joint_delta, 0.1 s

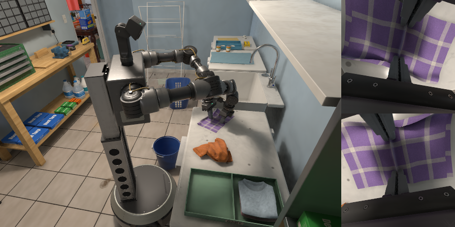R joints 94 -6 -129 54 -53 36 27, 604 -23 867, -13 16 -98, 75 67 1, 3. L joints 91 10 -110 91 -60 -7 122, 545 42 866, 15 -16 -98, -75 -67 0, 2. Torso joints 745. Base. Camera 142 -1031 1713, 9 81 -58, 99 -15 -4

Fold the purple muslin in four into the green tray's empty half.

R509497498498490512499501 L509503506509490504508498 B500500500
